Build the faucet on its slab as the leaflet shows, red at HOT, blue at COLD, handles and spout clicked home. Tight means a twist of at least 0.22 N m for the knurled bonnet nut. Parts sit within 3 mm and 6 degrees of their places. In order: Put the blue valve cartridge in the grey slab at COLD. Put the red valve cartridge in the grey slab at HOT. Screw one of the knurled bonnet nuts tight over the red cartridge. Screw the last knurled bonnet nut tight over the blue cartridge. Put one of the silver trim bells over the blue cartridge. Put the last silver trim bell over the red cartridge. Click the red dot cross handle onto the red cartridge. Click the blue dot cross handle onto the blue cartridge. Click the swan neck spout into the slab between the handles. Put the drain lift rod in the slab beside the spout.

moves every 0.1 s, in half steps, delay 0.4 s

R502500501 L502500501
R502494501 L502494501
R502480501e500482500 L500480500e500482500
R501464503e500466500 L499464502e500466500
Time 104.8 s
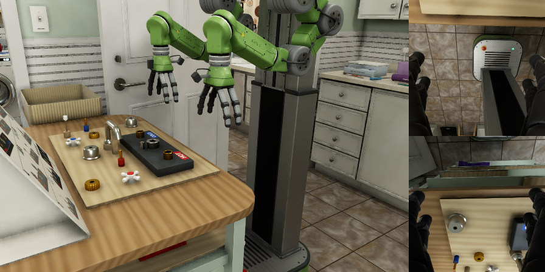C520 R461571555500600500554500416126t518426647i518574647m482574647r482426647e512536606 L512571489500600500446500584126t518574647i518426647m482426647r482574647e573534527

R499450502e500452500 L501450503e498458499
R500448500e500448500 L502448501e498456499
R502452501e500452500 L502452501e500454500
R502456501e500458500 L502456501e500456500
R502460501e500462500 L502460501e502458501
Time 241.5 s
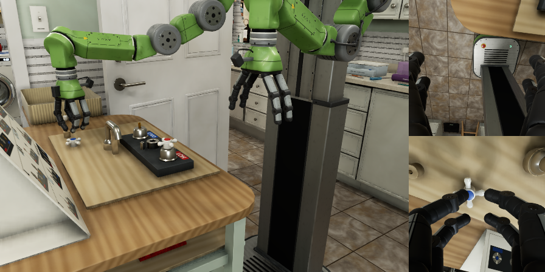C520 R396584498501600500587499450018t519483646i518517646m482517647r482483646e466517531 L534553441500600500438500579126t518574647i518426647m482426647r482574647e592517484

hold
hold
hold
R503498499
hold
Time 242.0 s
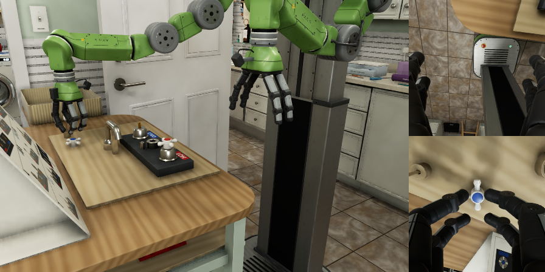C520 R396585498500600500587500451018t519483646i518517646m482517647r482483646e466517531 L534553441500600500438500579126t518574647i518426647m482426647r482574647e592517484

R504498499
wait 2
R502516501
R504536501
R504546501
R502540501
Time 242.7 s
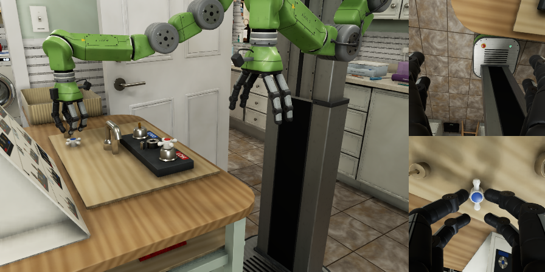C520 R396585498500600500587500451018t519483646i518517646m482517647r482483646e466517530 L534553441500600500438500579126t518574647i518426647m482426647r482574647e592517484

R502524501
hold
R504498501
hold
Rt500502500i500497500m500497500r500502500
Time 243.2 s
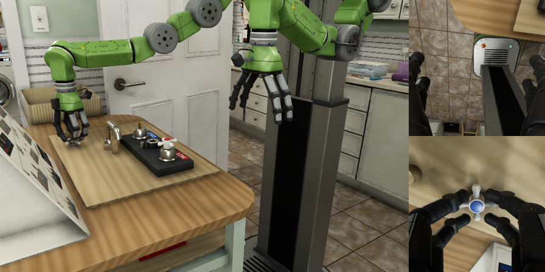C520 R396594498500600500587500451018t519483646i518517646m482517647r482483646e465518530 L534553441500600500438500579126t518574647i518426647m482426647r482574647e592517484

Rt500504500i500495500m500495500r500504500
Rm500495500r500504500
Rt500504500i500495500m500494500r500505500
Rt500504500i500495500m500494500r500505500
Rt500504500i500495500m500494500r500505500
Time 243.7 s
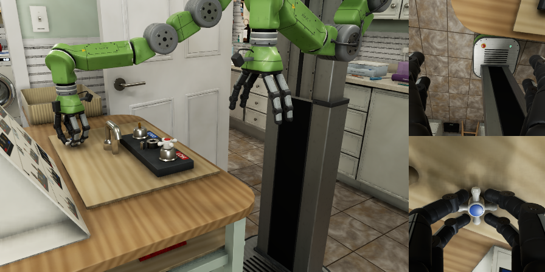C520 R396595498500600500587500451016t519484646i518516647m482516647r482484646e465518530 L534553441500600500438500579126t518574647i518426647m482426647r482574647e592517484

Rt500501500i500497499m500497499r500503499
Rt500505498i500491496m500491496r500509496
Rt500509495i500485493m500485492r500515493
Rt500511494i500484492m500483491r500516492
R504494501t500510495m500484492
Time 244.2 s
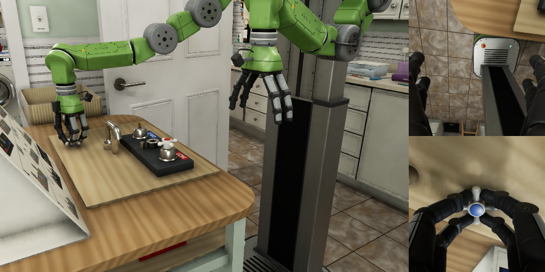C520 R396595498500600500587500451007t519488647i518511647m482510648r482488647e465518530 L534553441500600500438500579126t518574647i518426647m482426647r482574647e592517484

R508478501500498500500
R515456501500492500500
R535436503500480500500i500486493
R559422507500466500500
R582414506500454500500
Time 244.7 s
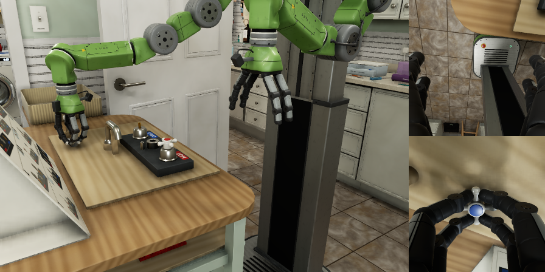C520 R396593498500600500587500451004t519489646i518509646m482509646r482489646e466519530 L534553441500600500438500579126t518574647i518426647m482426647r482574647e592517484

R595412506501446498500
R599428508501444498500
R599448508501442498500
R599478508501442498500
R601504506501440496500
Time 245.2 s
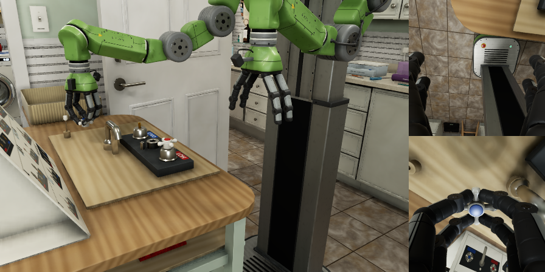C520 R412573500499600500598501481004t519489646i518509646m482509646r482489646e480525535 L534553441500600500438500579126t518574647i518426647m482426647r482574647e592517484

R603522507503440497500
R596526509503444499500
R575526508501456498500
R551526504501470498500
R527518503501486498500
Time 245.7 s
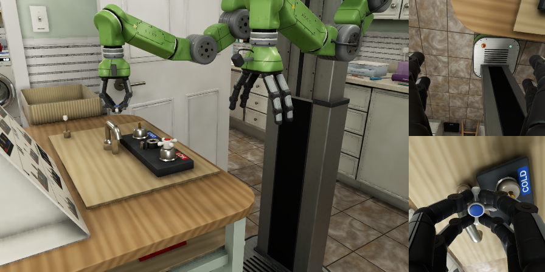C520 R438569502499600500594501533004t519489646i518509646m482509646r482489646e501528542 L534553441500600500438500579126t518574647i518426647m482426647r482574647e592517484

hold
hold
hold
R500502500500498500500
R499504502500496500500
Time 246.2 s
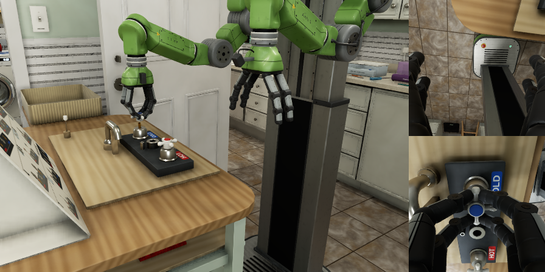C520 R450574503500600500584500554004t519489646i518509646m482509646r482489646e510531547 L534553441500600500438500579126t518574647i518426647m482426647r482574647e592517484

R499506502
R501506503
R502508501
R502508501
R502508501
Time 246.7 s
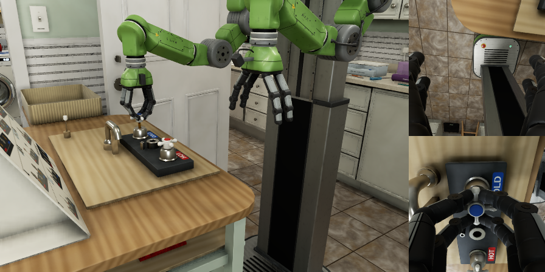C520 R449575503500600500583500556004t519489646i518509646m482509646r482489646e510531546 L534553441500600500438500579126t518574647i518426647m482426647r482574647e592517484

R502510501
R502506501
hold
R502498501
hold
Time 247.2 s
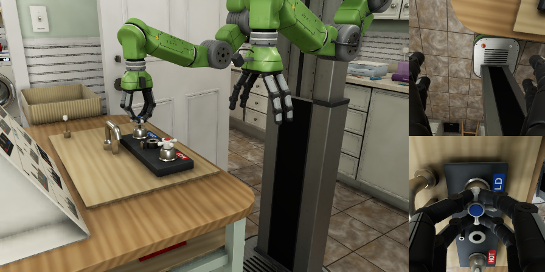C520 R449577503500600500583500555004t519489646i518509646m482509646r482489646e510532547 L534553441500600500438500579126t518574647i518426647m482426647r482574647e592517484

R502500501t500513494i500482491m500480490r500520490
R502506501t500522488i500469481m500467479r500533479
R502514501t500529481i500460471m500459469r500541469
R502520501
R502522501m500459468
R502528501t501527483m500458468r500539472
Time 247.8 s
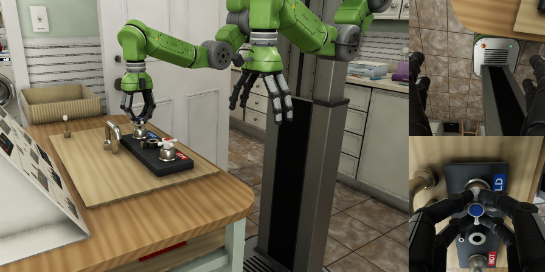C520 R449578503500600500583500556004t519489646i518509646m482509646r482489646e510532547 L534553441500600500438500579126t518574647i518426647m482426647r482574647e592517484

R502536501t500527483i500460470
R502536501
R502532501
R502518501
R502504501
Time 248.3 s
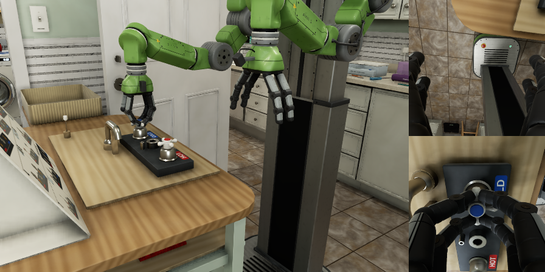C520 R449580503499600500583501556002t518492644i518509645m482509646r482491644e510534547 L535553441500600500438500579126t518574647i518426647m482426647r482574647e592517484

R502504501
hold
hold
hold
R503504499t501521488i500468480m500467479r500531481
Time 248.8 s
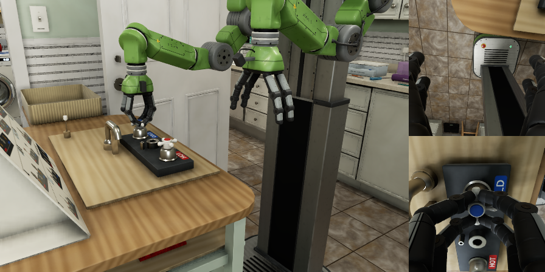C520 R449580503499600500583500555001t518492644i518508645m482509646r482491644e510534547 L535553441500600500438500579126t518574647i518426647m482426647r482574647e592517484

R503502499t500507497i500488495m500487495r500512495
Rt500499500i500501500m500501500r500499500
R502502501t500499500
R502500501t500499499i500501499m500501499r500499499
R502496501t500499499i500501499m500501499r500499499
